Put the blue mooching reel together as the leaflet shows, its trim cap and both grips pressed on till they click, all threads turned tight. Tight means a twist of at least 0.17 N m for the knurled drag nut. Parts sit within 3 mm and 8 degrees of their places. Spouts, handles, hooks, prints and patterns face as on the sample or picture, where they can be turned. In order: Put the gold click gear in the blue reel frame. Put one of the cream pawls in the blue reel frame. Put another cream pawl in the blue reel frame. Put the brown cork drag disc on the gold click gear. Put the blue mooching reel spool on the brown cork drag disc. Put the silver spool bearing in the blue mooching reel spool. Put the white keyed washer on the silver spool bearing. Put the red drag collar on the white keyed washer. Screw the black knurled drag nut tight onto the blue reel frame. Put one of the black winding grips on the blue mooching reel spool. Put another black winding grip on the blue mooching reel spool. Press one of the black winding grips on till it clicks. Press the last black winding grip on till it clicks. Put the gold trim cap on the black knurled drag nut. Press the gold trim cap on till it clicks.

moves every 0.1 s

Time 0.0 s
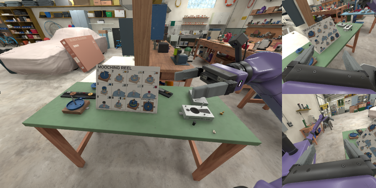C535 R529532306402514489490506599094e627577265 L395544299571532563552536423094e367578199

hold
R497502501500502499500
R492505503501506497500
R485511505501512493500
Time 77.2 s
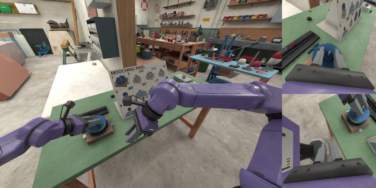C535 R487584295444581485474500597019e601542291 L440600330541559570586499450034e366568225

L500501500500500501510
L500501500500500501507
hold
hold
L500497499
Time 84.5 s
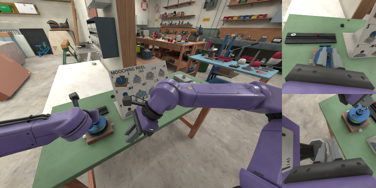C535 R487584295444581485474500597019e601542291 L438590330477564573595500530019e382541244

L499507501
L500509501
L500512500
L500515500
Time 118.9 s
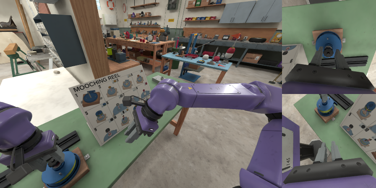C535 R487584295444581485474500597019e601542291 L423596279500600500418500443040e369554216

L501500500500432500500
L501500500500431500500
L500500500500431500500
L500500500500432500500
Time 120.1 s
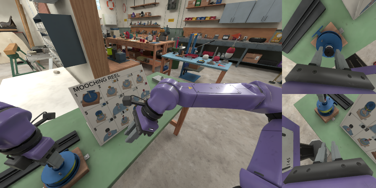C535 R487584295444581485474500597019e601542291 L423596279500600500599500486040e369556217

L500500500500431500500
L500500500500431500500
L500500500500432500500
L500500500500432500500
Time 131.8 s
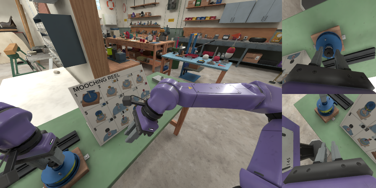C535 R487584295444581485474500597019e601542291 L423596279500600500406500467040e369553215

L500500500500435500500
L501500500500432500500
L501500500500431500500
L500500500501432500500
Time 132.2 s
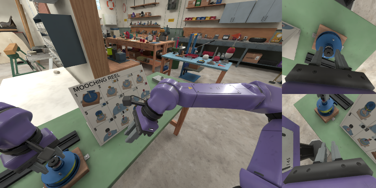C535 R487584295444581485474500597019e601542291 L423596279500600500449500414040e369554216

L500500500501432500500
L500500500500432500500
L500500500500431500500
L500500500500431500500
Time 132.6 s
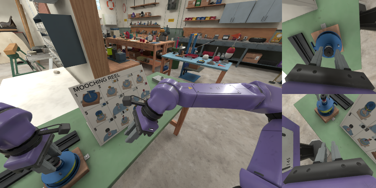C535 R487584295444581485474500597019e601542291 L423596279500600500538500408040e369555216

L500500500500431500500
L500500500500431500500
L500500500500431500500
L500500500500432500500
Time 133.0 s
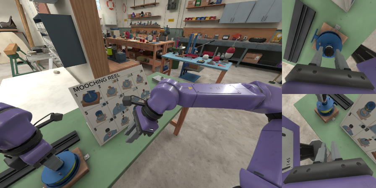C535 R487584295444581485474500597019e601542291 L423596279500600500594500467040e369555217

L500500500500432500500
L500500499500432500500
L500500499500431500500
L500500500500431500500
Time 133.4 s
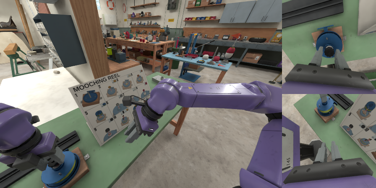C535 R487584295444581485474500597019e601542291 L423596279500600500588500547040e368556217

L500500500500431500500
L500500500499432500500
L500500500499432500500
L500500500500432500500
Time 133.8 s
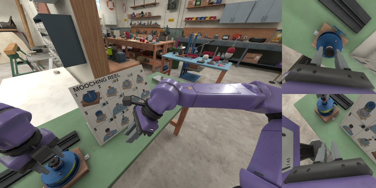C535 R487584295444581485474500597019e601542291 L423596279500600500535500594040e368557217

L500500500500431501500
L500500500500431500500
L500500500500431500500e499504503
L500500500500432500500
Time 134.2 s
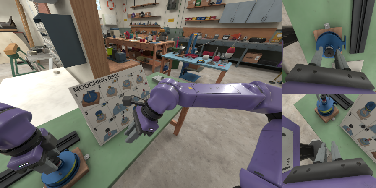C535 R487584295444581485474500597019e601542291 L423596279500600500454500589040e368557217

L500500500500437500500
L500500500500446500500
L501500500500465500500
L501499500500483500500
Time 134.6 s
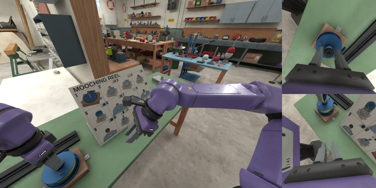C535 R487584295444581485474500597019e601542291 L423597279500600500406500535040e368558218

hold
L500500500
hold
L500500500500503500481
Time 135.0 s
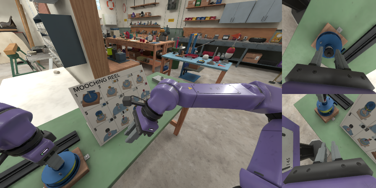C535 R487584295444581485474500597019e601542291 L423596279500600500404500527040e368558218

L500500500500517500500
L500500500500534500500
L500500500500552500500
L500500500500562500500
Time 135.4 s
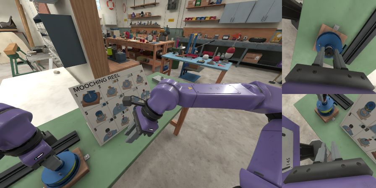C535 R487584295444581485474500597019e601542291 L423597279500600500418500557030e368558218

L500500499500567500500
L500500499500568500500
L501500499500568500500
L501500499500569500500
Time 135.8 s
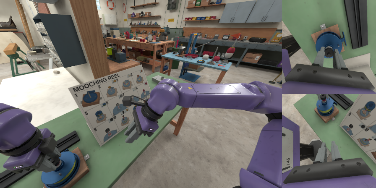C535 R487584295444581485474500597019e601542291 L423597279500600500486500599030e368557217

L501500499500569500500
L501500499500569500500
L501500498500568500500
L501500498500569500500
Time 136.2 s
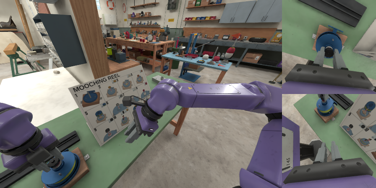C535 R487584295444581485474500597019e601542291 L423597279500600500564500577030e368556217

L501500498500569500500
L500500498500569500500
L500500498500568500500
L500500498500568500500
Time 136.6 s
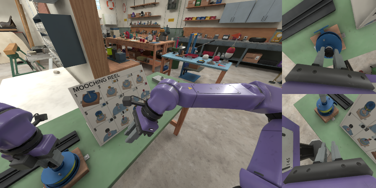C535 R487584295443581485474501597019e600542290 L423597279500600500600500505030e368556216

L500500497500569500500
L499500497500569500500e500502500
L499500498500569500500
L499500498500568500500
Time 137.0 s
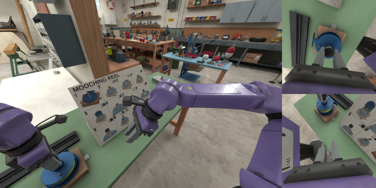C535 R487584295443581485474501597019e600542290 L423597279500600500571500429030e368555216

L499500498500569500500
L499500498500569500500
L498500498500569500500
L498500498500568500500
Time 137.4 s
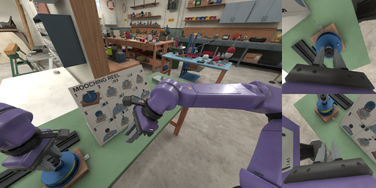C535 R487584295443581485474500597019e600542291 L423597279500600500495500400030e369555216

L498500499500568500500
L498500499500568500500
L498500499500569500500
L499500499500566500500
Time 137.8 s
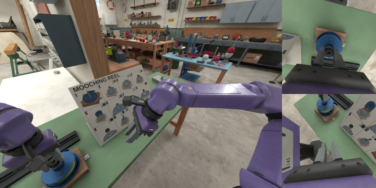C535 R487584295443581485474500597019e600542291 L423597279500600500423500436030e369554216

L499500499500554500500
L499500499500537500500
L499500500500513500500
L499500500500490500510
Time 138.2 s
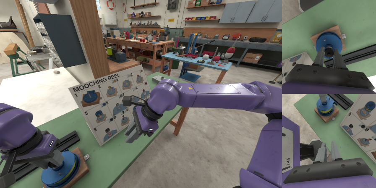C535 R487584295443581485474500597019e601542291 L423597279500600500402500482030e369553215

L499500500500465500500
L499500500500447500500
L500500500500436500500
L501499500500432500500
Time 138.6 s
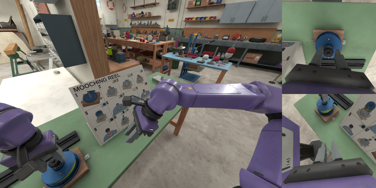C535 R487584295444581485474500597019e601542291 L423597279500600500425500434040e369554216

L501499500500431500500
L500500500500431500500e498505501
L500500500500431500500
L500500500500432500500
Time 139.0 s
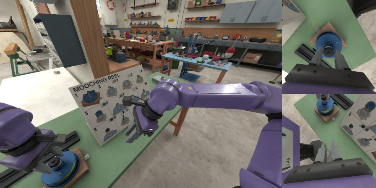C535 R487584295444581485474500597019e601542291 L423596279500600500498500400040e369555216

L500500500500432500500
L500500500500432500500
L500500500500431500500
L500500500500431500500
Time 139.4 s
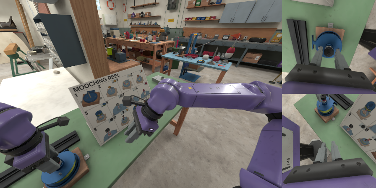C535 R487584295444581485474500597019e601542291 L423596279500600500572500431040e369555216

L500500500500431501500
L500500499500432501500
L500500499500432501500
L500500500500431500500
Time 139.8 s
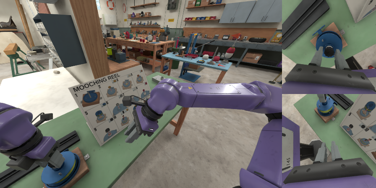C535 R487584295444581485474500597019e601542291 L423596279500600500600500507040e369556217

L500500500500431500500
L500500500500431500500
L500500500500432500500
L500500500500432500500
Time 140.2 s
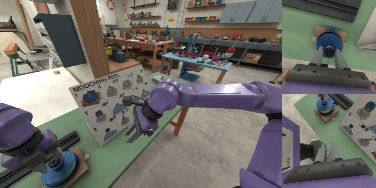C535 R487584295444581485474500597019e601542291 L423597279500600500562500579040e368556217

L500500500500431500500
L500500500500431500500
L500500500500431500500e499504502
L500500500500432500500
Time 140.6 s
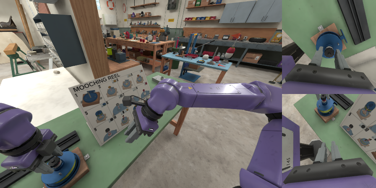C535 R487584295444581485474500597019e601542291 L423597279500600500494500600040e368557217

L500500500500432500500
L500500500500432500500
L501500499499437500500
L501500499499446500500
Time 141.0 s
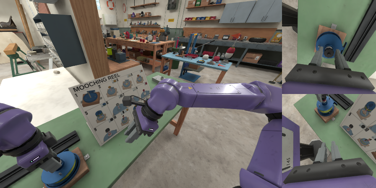C535 R487584295444581485474500597019e601542291 L423597279500600500422500563040e368558218

L500500500500465500500
L500500500500482500500
hold
hold
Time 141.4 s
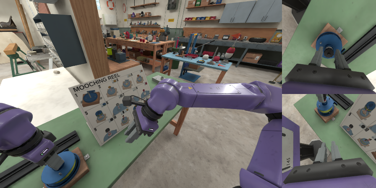C535 R487584295444581485474500597019e601542291 L423597279500600500404500527040e368558218

hold
L500500500500518500481
L500500500500536500500
L500500500500553500500
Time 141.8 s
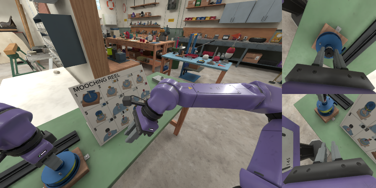C535 R487584295444581485474500597019e601542291 L423597279500600500407500536030e368558218

L500500500500562500500
L500500500500566500500
L501500500500568500500
L501500499500568500500
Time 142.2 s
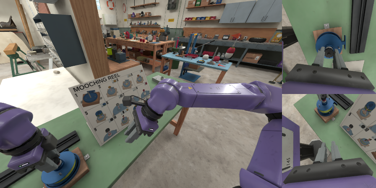C535 R487584295444581485474500597019e601542291 L422597279500600500465500594030e368557217

L501500499500569500500
L501500499500569500500
L501500499500569499500
L501500498500568499500
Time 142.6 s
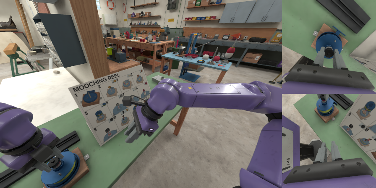C535 R487584295444581485474501597019e601542291 L422597279499600500546500589030e368556217

L501500498500568500500
L501500498500568500500e499502500
L501500497500569500500
L500500497500569500500
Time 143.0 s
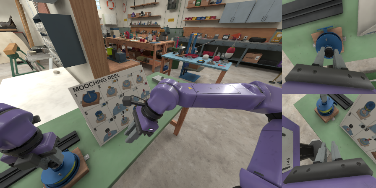C535 R487584295444581485474501597019e601542290 L423597279499600501596500527030e368556217

L500499497500568500500
L500499497499568500500
L499500497499568500500
L499500497500569500500
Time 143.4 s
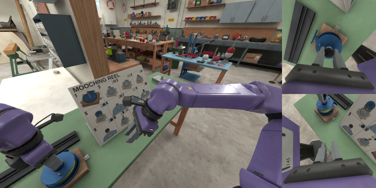C535 R487584295443581485474501597019e600542290 L423597279500600501585500447030e368556216

L499500497500569500500
L499500497500569500500
L500500499500571500500
L502500500500571501500
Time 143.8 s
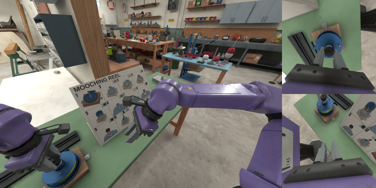C535 R487584295444581485474500597019e601542291 L423597279501600501520500402031e369556216

L502499499500571501500
L501499498500571500500
L500499498500568500500
L500500498500556500500
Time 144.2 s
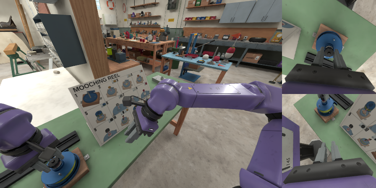C535 R487584295444581485474501597019e601542291 L422597279500600500451500413032e369555215

L501500498500540500500
L501500498500522500500
L500500498
hold
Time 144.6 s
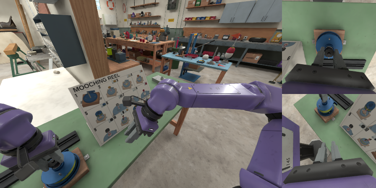C535 R487584295443581485474500597019e600542291 L423597279500600500419500442031e369554215

L499500499500503500500
hold
hold
L499500499500514500500
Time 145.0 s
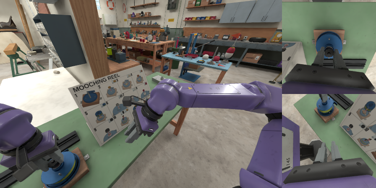C535 R487584295443581485474500597019e600542291 L423597279500600500417500444031e369554215

L499500499500525500500
L500500499500529500500
L500500498500523500500
L499500499500514500500
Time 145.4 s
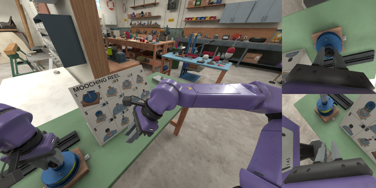C535 R487584295443581485474500597019e601542291 L423597279501600500405501469030e369554215

hold
hold
hold
L499500499500502500510
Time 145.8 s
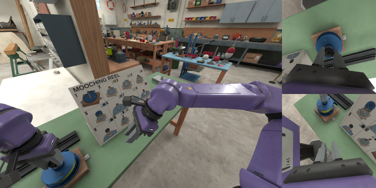C535 R487584295443581485474500597019e600542291 L423597279501600500404501472030e369554215

hold
hold
hold
L501498501
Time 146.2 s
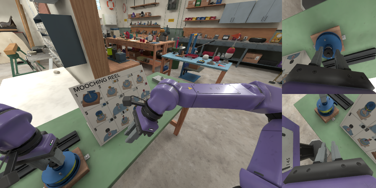C535 R487584295444581485474500597019e601542291 L423597279501600500404501473040e369554215

L501493501
L499486501500498500500
L496479505498492500500
L492475510496484499500
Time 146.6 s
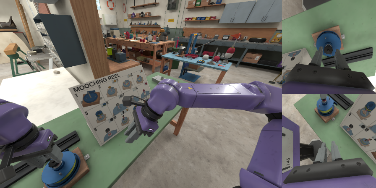C535 R487584295444581485474500597019e601542291 L422593279501600499404501471040e370552216

L487480519493474497500
L483488526491465495500e504493517
L481497530490459493500
L480501531490457491500
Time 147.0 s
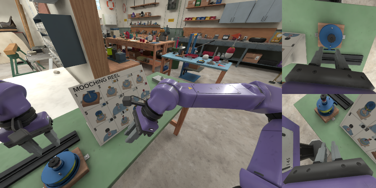C535 R487584295444581485474500597019e601542291 L416587289510599490426500432040e372548221

L480503532492457490500
L480504532493457490500
L481505534495458489500
L481505535496458489500
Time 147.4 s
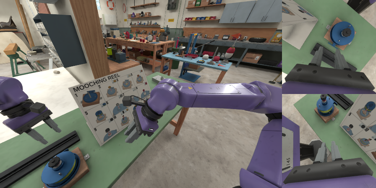C535 R487584295444581485474500597019e601542291 L410589299526596490464500407040e371550226

L481505536499458488500
L480505536500457488500
L479505537502457487500
L478505537503457488500
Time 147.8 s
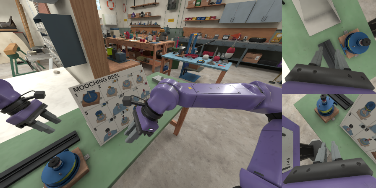C535 R487584295444581485474500597019e601542291 L402591313542590509521499402040e370555227

L478505538505457488500
L478505538507457489500
L479504535508461490500
L481503531508466493500
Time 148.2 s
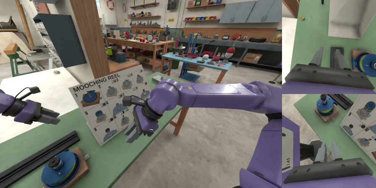C535 R487584295444581485474500597019e601542291 L396593325543584533562499421040e368560224

L485502524507474495500
L489501518505481497500
L493500511504488498500
L496500506502493499500
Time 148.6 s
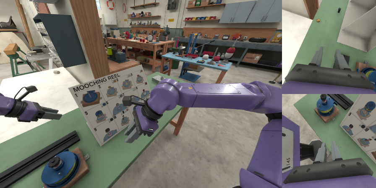C535 R487584295444581485474500597019e601542291 L391593332536579549581500441040e367562222

hold
hold
hold
B500500499
B504500491
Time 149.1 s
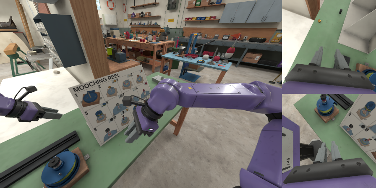C535 R487584295444581485474500597019e601542291 L390593333535579550582500443040e367562222

B510500475
L501501502 B518499457
L502502504 B524499441
R502501503 L503501504 B528498433
